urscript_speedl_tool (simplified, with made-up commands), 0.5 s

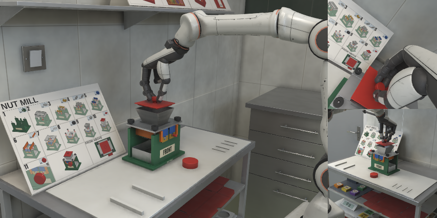R -26 280 1170, -3 100 2, -79 -3 61, 15, tips 22 48 176, 34 83 177, 9 85 178, -15 61 80, -31 60 72. Base. Camera 530, 0 27 96, 100 -2 0

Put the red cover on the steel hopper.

speedl(in_tool([0.000, 0.000, 0.012, 0.00, -0.03, -0.05]), a=5)
rq_move(254)
set_thumb([0.000, 0.000, 0.000])
set_index([0.000, 0.000, 0.000])
set_middle([0.000, 0.000, 0.000])
set_ring([0.000, 0.000, 0.000])
set_little([0.000, 0.000, 0.000])
set_base([0.000, 0.000, 0.000])
